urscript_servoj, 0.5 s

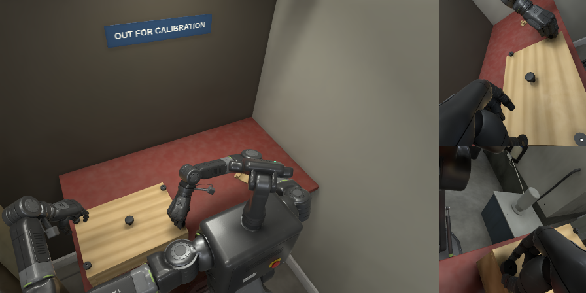R joints 73 9 -79 104 97 -72 -39, 259 119 960, 0 0 -100, -64 77 0, 9, tips 14 29 124, 15 63 126, 7 44 67, -10 40 59, -21 40 54. L joints 82 93 -63 91 124 -91 -61, 336 479 1103, 0 0 -100, -41 91 0, 28, tips 15 -17 124, 15 -77 126, 7 -43 74, -10 -40 66, -22 -39 60. Torso joints 318. Base. Camera -318 369 2026, 59 -41 -69, -49 -87 9
servoj([1.2783, 0.1502, -1.3832, 1.8125, 1.6959, -1.2596, -0.6847]) # right
rq_move(230) # right
set_thumb([0.014, 0.029, 0.124]) # right
set_index([0.015, 0.063, 0.126]) # right
set_middle([0.007, 0.044, 0.067]) # right
set_ring([-0.010, 0.040, 0.059]) # right
set_little([-0.021, 0.040, 0.054]) # right
servoj([1.4336, 1.6197, -1.0990, 1.5948, 2.1691, -1.5931, -1.0658]) # left
rq_move(181) # left
set_thumb([0.015, -0.017, 0.124]) # left
set_index([0.015, -0.077, 0.126]) # left
set_middle([0.007, -0.043, 0.074]) # left
set_ring([-0.010, -0.040, 0.066]) # left
set_little([-0.022, -0.039, 0.060]) # left
set_torso([0.318])
set_base([0.000, 0.000, 0.0000])

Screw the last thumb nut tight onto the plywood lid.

servoj([1.2787, 0.1824, -1.3899, 1.8770, 1.6109, -1.2002, -0.5166]) # right
rq_move(255) # right
set_thumb([0.020, 0.066, 0.107]) # right
set_index([0.022, 0.027, 0.107]) # right
set_middle([0.007, 0.045, 0.063]) # right
set_ring([-0.010, 0.041, 0.057]) # right
set_little([-0.022, 0.042, 0.050]) # right
servoj([1.4332, 1.6198, -1.0993, 1.5939, 2.1693, -1.5931, -1.0668]) # left
set_thumb([0.016, -0.017, 0.124]) # left
set_little([-0.021, -0.039, 0.060]) # left
set_base([0.000, 0.000, -0.0003])
